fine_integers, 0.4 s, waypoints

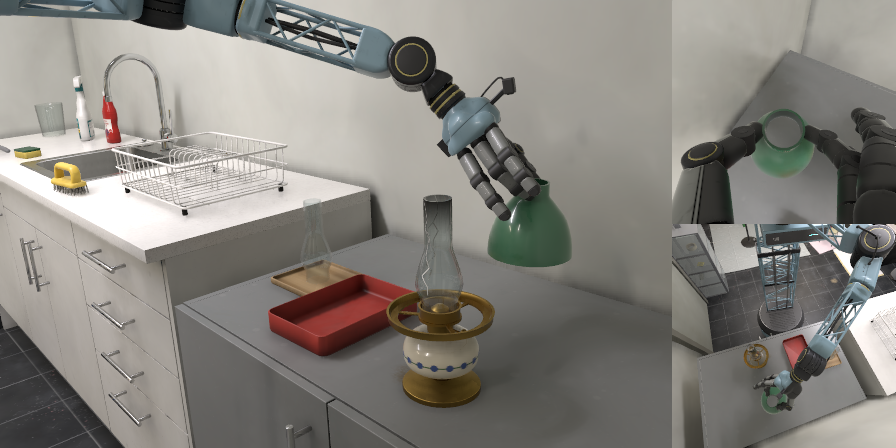R 926 -214 253, 36 -60 -72, -85 -52 0, 50, tips 0 -39 176, 30 96 176, 0 35 178, -30 96 176. Camera 98 -941 529, 50 81 -29, 84 -54 -6
92627,-21379,25253,22791,-12700,9246,5002,0,-3860,17576,3034,9593,17561,0,3472,17797,-3034,9591,17562

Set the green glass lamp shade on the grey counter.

92934,-21309,15588,23081,-12447,9449,3541,0,-2952,17409,3034,9559,17576,0,1903,17397,-3034,9558,17576
